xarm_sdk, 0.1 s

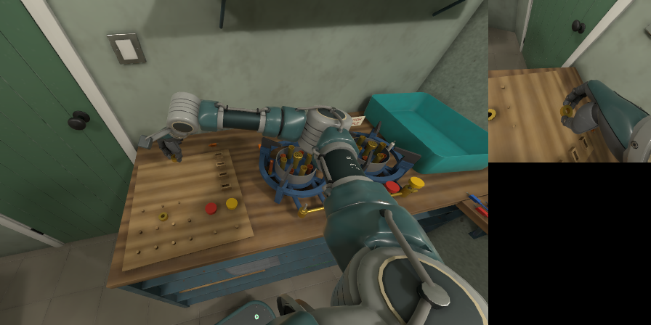R 594 -34 152, 0 0 -100, 91 41 0, 18, tips 14 29 124, 24 62 125, 7 63 125, -10 42 56, -22 41 51. Base. Head -28 48. Camera 124 -40 583, 59 -31 -75, -47 -88 0
arm.set_servo_cartesian([593.9, -34.1, 151.7, -180.0, 0.1, 114.4])
arm.set_gripper_position(158)
arm.move_thumb(14.1, 29.4, 124.3)
arm.move_index(24.2, 61.8, 125.5)
arm.move_middle(6.7, 62.7, 124.9)
arm.move_ring(-9.8, 42.5, 56.0)
arm.move_little(-21.7, 41.5, 51.0)
base.move(0.0, 0.0, 0.0)
head.move(-28.0, 48.0)

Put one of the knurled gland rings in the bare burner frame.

arm.set_servo_cartesian([596.4, -35.1, 150.4, -179.9, 0.0, 114.4])
arm.set_gripper_position(26)
arm.move_thumb(17.7, 56.4, 114.4)
arm.move_index(21.8, 47.4, 120.0)
arm.move_middle(6.0, 50.6, 119.9)
arm.move_ring(-10.2, 42.4, 55.9)
arm.move_little(-21.1, 41.3, 51.1)
base.move(-15.0, 4.0, 0.0)
